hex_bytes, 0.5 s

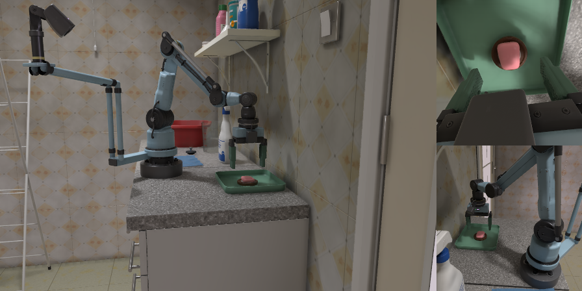R 98 258 1153, 0 100 0, -97 0 -25, 94. Camera 329, 0 17 99, 100 0 0

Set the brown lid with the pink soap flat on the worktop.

82180E8648047F98B0000
